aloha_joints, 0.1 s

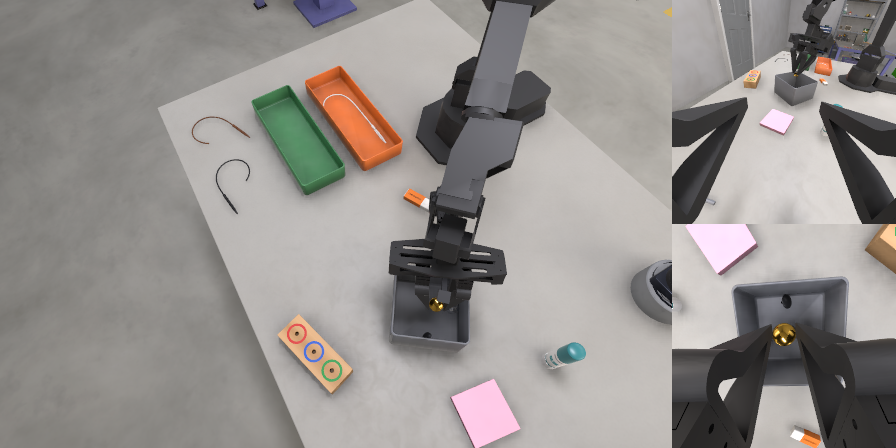R joints 42 8 104 7 51 165, 371 -164 105, 14 26 -96, 80 -60 -4, 21. L joints 28 -5 140 115 53 43, 331 163 180, 26 -95 -19, -96 -27 5, 66. Camera 551 -69 689, -17 -44 -88, -88 48 -7
[0.483, -0.081, 2.441, 2.014, 0.919, 0.753, 1.00, 0.732, 0.146, 1.823, 0.124, 0.894, 2.883, 0.32]

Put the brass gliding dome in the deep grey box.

[0.483, -0.081, 2.441, 2.014, 0.919, 0.753, 1.00, 0.712, 0.185, 1.868, 0.124, 0.814, 2.876, 0.31]
